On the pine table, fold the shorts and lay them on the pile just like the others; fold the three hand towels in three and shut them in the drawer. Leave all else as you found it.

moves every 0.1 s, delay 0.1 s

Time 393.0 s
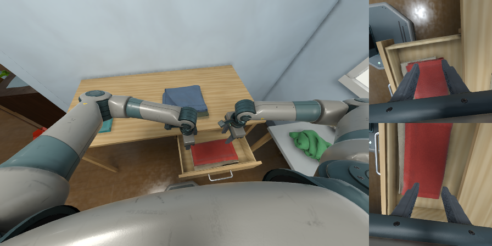C558 R559664328499600503484496599053e640580306 L502664319500600504484496599052e418589324 E491557

hold
hold
hold
B500502500
B500510500
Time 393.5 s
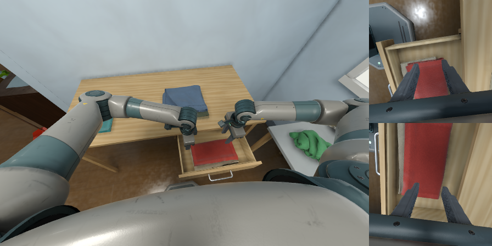C558 R559664328499600504484496599053e640580306 L502664319500600504484496599052e418588323 E491557

B500521500
B500534499
B500544500
B500553500
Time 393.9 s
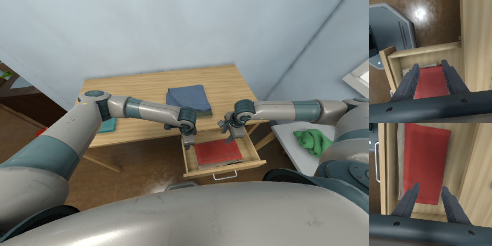C558 R558665328499600503484496599053e640580307 L501664319500600503484496599052e418588323 E491557

B500559500
B500564499
B500566499
B500567500
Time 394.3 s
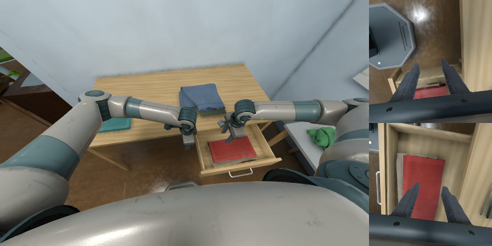C558 R559664328499600503484496599053e643580307 L502664319500600504484496599052e421588324 E491557

B500566500
B500563500
B500557500
B500550500
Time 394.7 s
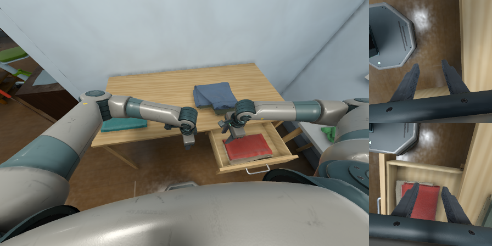C558 R560664328500600504484496599053e644580307 L503664319500600504484496599052e422589324 E491557

B500541499
B500531499
B500519500
B500508500
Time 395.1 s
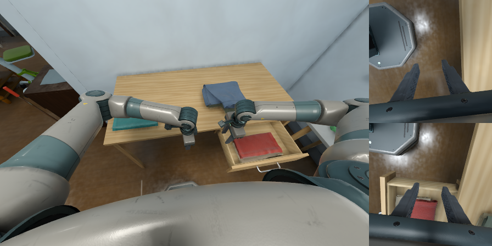C558 R560664328500600504484496599053e642580307 L503664319500600504484496599052e421589324 E491557

hold
hold
hold
hold
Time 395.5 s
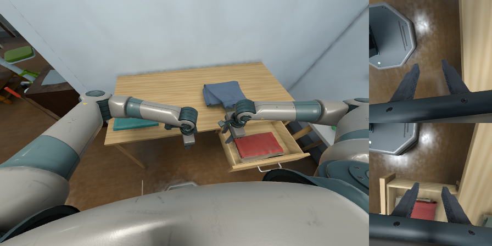C558 R559665328499600503484496599053e639580306 L502664319500600504484496599052e418589323 E491557

hold
hold
hold
hold
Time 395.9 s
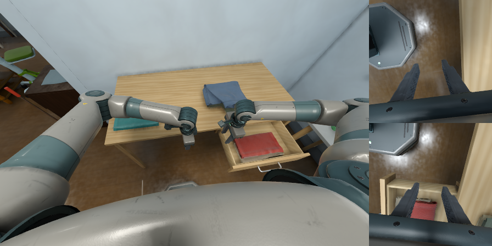C558 R559664328500600504484496599053e640580306 L502664319500600504484496599052e419589323 E491557

R478499504 L478499504
R456498508 L456498509
R438497512501500500500 L438498513501500500500
R431497514501500500503 L432498515501500500503
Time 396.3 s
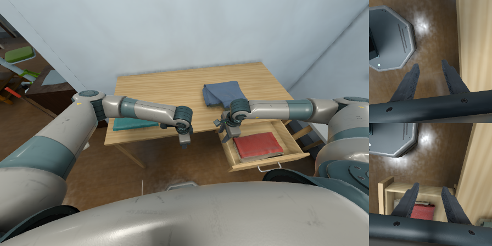C558 R552664330499600503484496599053e635582310 L495664321500600504484496599052e413588323 E491557

R432497514 L432498514
R435498514501500500500e440517540 L435497514
R437497513 L437498514501500500500
R438497513502500500500 L438498514
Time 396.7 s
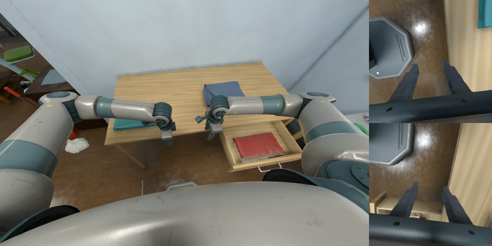C558 R532664334500600504484496599056e619589323 L475664325500600505484496599055e394584317 E491557

R439498513 L439498514e451482474
R440498514501500501503 L440498514501500501500
R442498514501500501500 L443498514501501501503
R444498514 L444498514
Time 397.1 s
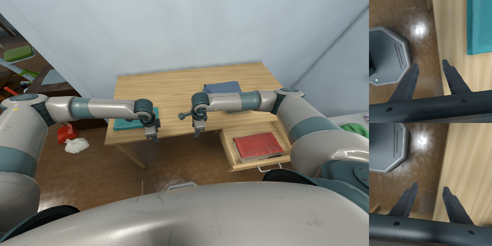C558 R513664339500600505484495599059e601593333 L457664330500600505484495599055e378578308 E491557

R446498513 L447498514
R448498513502501500500 L448499514501500500500
R450498513 L450499514
R451498514502501501503 L451499514
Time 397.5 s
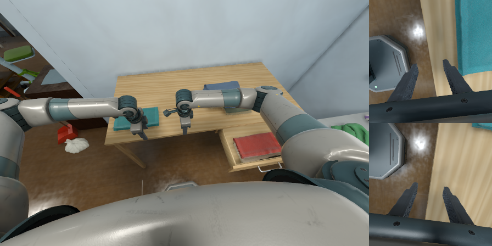C558 R497663343500600506485494599059e584595338 L440663334500600506485494599058e366574299 E491557

R453499514 L452498514501500501500
R454499514501500501500 L454498514502500501503e480489479
R456499513 L456498514e482488481
R458499513 L458499514
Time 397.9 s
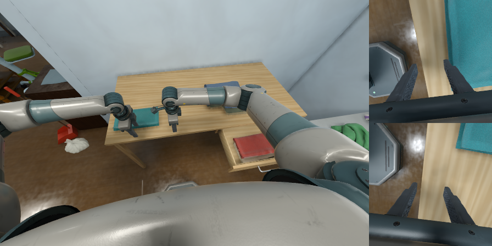C558 R482663348499600507485493599062e569595341 L425663339499600507485493599061e358571291 E491557

R460499513502500501500 L459499514
R461498514502500501503 L461499514
R463498514 L462499514501501501500
R464499514 L464499514501501501503
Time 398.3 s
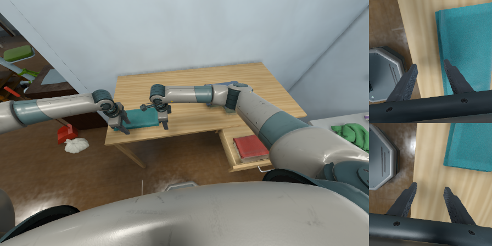C558 R469663352499600508485492599065e556594341 L412663343499600508485492599061e353568286 E491557

R466501513502500500500 L466501514502500501500
R467504513 L467503514502500501500
R469509513503500501500 L469508514
R471512513 L471512514503500500500
